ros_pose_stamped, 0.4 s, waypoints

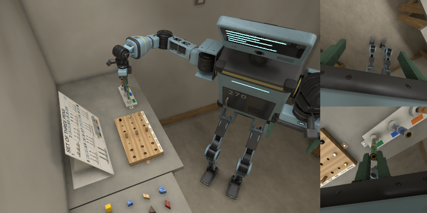R 263 -674 168, 0 0 -100, -85 -53 0, 15. L 484 193 412, 0 0 -100, 0 -100 0, 110. Base. Camera 1069 91 988, -61 -40 -68, -53 85 -2
right_pose: {position: {x: 0.2630, y: -0.6737, z: 0.1679}, orientation: {x: -0.875, y: 0.483, z: 0.002, w: 0.001}}
right_gripper: {position: 0.0146}
left_pose: {position: {x: 0.4836, y: 0.1932, z: 0.4124}, orientation: {x: 1.000, y: 0.000, z: -0.001, w: 0.002}}
left_gripper: {position: 0.1100}
base: {forward: 0.0000, left: 0.0000, turn_left: 0.000}

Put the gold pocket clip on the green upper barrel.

right_pose: {position: {x: 0.2629, y: -0.6730, z: 0.1623}, orientation: {x: -0.875, y: 0.483, z: 0.001, w: 0.001}}
right_gripper: {position: 0.0117}
base: {forward: 0.0000, left: -0.0002, turn_left: 0.000}
